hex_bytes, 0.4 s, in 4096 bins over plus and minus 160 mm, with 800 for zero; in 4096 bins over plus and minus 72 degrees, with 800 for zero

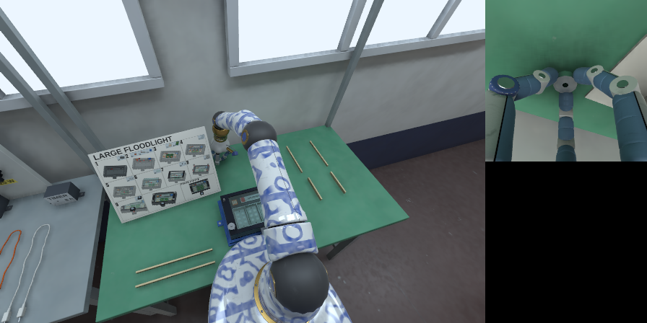R -119 787 670, -13 99 1, -92 -12 -38, 21, tips 0 -19 146, 16 9 146, -17 10 146. Base. Camera 1605, 0 77 64, 100 0 0

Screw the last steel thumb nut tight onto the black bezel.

91377A5A77F88147BBF498008008007F37FA7FF8097F47F7800800800
